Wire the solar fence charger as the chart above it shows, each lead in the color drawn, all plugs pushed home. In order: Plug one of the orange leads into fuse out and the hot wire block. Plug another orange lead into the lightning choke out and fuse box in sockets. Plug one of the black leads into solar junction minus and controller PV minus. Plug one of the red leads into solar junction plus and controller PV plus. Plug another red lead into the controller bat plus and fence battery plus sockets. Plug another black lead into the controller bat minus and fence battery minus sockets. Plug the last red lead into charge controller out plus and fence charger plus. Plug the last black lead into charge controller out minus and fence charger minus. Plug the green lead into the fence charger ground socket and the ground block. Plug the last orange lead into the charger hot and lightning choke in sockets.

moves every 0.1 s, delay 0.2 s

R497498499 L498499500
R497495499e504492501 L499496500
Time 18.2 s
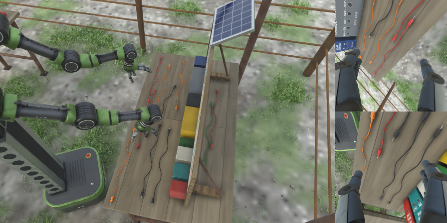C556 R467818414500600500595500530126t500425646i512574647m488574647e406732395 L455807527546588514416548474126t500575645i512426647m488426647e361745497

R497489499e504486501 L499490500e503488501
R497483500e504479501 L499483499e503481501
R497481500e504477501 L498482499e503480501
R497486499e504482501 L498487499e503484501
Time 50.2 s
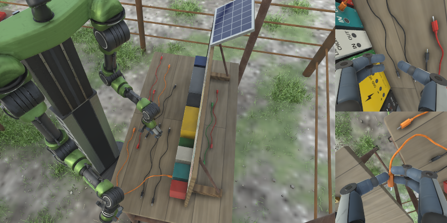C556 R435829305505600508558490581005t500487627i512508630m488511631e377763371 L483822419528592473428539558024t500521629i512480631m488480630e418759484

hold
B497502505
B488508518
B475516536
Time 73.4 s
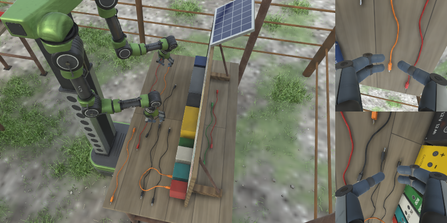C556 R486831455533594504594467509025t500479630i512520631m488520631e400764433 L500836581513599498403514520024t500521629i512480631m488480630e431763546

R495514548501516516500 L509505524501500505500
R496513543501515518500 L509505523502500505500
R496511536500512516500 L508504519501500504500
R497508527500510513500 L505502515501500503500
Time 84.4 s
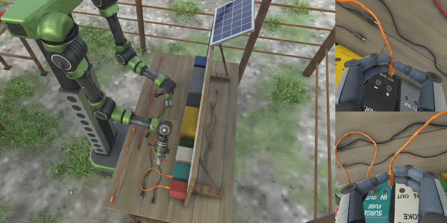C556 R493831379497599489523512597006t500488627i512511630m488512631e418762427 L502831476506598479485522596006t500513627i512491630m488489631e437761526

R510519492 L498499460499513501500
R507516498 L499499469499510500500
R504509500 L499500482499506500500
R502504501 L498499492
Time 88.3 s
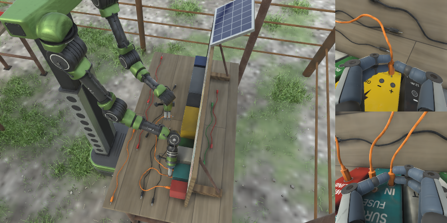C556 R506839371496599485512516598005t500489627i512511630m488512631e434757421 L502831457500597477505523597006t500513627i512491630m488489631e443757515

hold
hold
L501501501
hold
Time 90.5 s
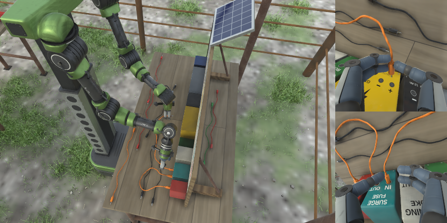C556 R498829380504600491541507591025t500479629i512520631m488520630e421761426 L502830458500597477505523597006t500513627i512491630m488489631e442758516

R487495519504520493500
R487495520505520493500 L498499502
R487495520505521493500 L498499502
R487495519505521493500
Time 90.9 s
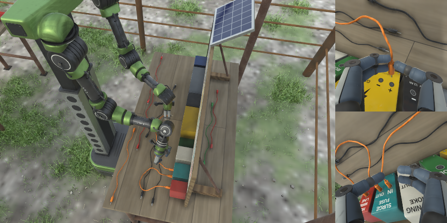C556 R494828386511599495562497578025t500479629i512520631m488520630e416762428 L501830458500597477505523597006t500513627i512491630m488489631e442758517

R487496519505521493500
R487496519505520493500 L499499502
R487495520505520493500 L498498502
R487495520505520493500
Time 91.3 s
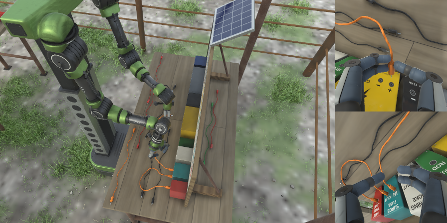C556 R490826393518598497580487559025t500479629i512520631m488520630e410763430 L501830458500597477505523597006t500513627i512491630m488489631e442758517

R487495520505520493500
R487495520505521493500
R487496519505521493500 L499499502
R487496519505521493500
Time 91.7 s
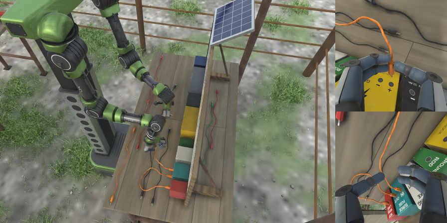C556 R485824400527596497591476534025t500479629i512520631m488520630e403764432 L501830459500597477505523597006t500513627i512491630m488489631e442758517

R487496519505520493500 L498498502
R487495520505520493500
R486495520505520493500
R487495520504520493500 L499499502
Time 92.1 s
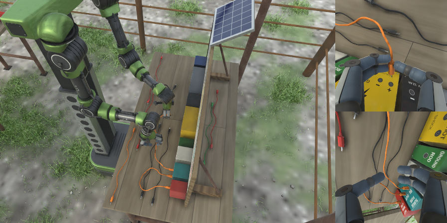C556 R481823407534594495594466509025t500479629i512520631m488520630e395764434 L501829459500597477505523597006t500513627i512491630m488489631e441758518

R489496517504517494500 L499499502
R492497513503513495500
R495498508502508497500 L499499501
R497499505501504498500
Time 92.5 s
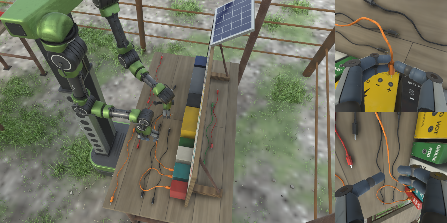C556 R477822412539592491591460489025t500479629i512520631m488520630e387763435 L500829459500597477505523597006t500513627i512491630m488489631e441758518

hold
hold
hold
hold
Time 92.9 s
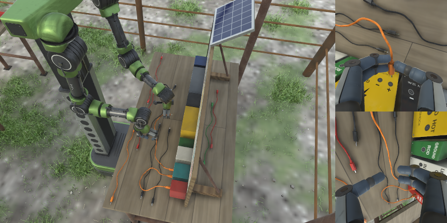C556 R476822413541591491589458483025t500479629i512520631m488520630e385763436 L500829459500597477505523597006t500513627i512491630m488489631e441758518

B500495498
B501485493
B501473488
B501463484
B501454480
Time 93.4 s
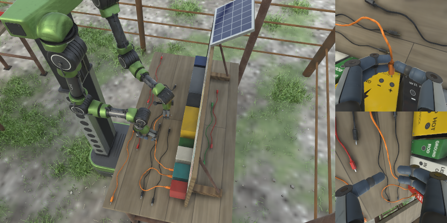C556 R475821410540591489589458483025t500479629i512520631m488520630e384763430 L500829455500597476506524597006t500513627i512491630m488489631e441758511

B501448477
B501443475
B501441473
B501440473
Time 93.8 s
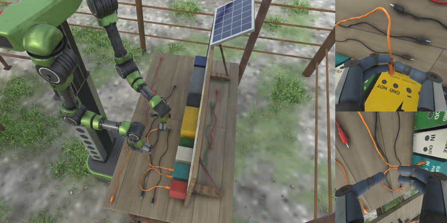C556 R465822379539591487588459476025t500479629i512520631m488520630e376763409 L492829423498597477513523596006t500513627i512491630m488489631e438758486

B501442474
B502446476
B502452478
B501460482
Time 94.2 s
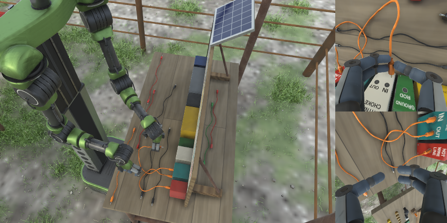C556 R453822352539591485586458470025t500479629i512520631m488520630e365763386 L483829394496597477520523595006t500513627i512491630m488489631e433758458

B500469486
B501479491
B501490496
hold
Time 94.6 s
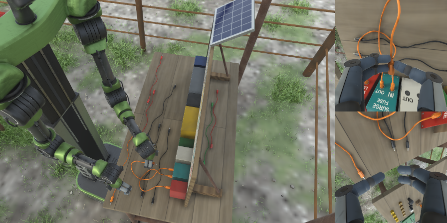C556 R443822333538591483584458465025t500479629i512520631m488520630e358763373 L476829373495597477525523594006t500513627i512491630m488489631e430759443

hold
B500500500
hold
L499499499
